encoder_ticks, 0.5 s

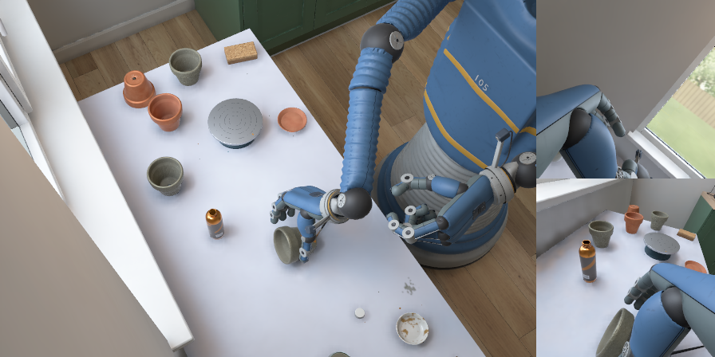R joints 100 -17 53 46 97 84 -23, 819 76 95, 32 17 -93, 0 -98 -17, 128, tips 27 -2 198, 37 151 200, 7 152 199, -22 153 194. L joints 156 56 25 141 15 52 5, 664 243 445, 66 -67 -35, -73 -68 -9, 30, tips 29 -35 182, 31 -111 179, 11 -70 120, -18 -64 107. Torso joints 206. Camera 1178 590 1633, -23 -41 -89, -87 49 0
3181,1853,2647,2567,3156,3008,1790,128,27,-2,198,37,151,200,7,152,199,-22,153,194,3827,2683,2332,3655,2224,2643,2108,30,29,-35,182,31,-111,179,11,-70,120,-18,-64,107,206

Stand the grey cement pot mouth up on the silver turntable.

3124,1821,2629,2482,3138,2990,1766,97,27,10,198,37,143,200,7,128,200,-22,129,194,3827,2683,2333,3655,2223,2642,2108,21,29,-41,176,31,-106,178,11,-70,120,-18,-65,107,206
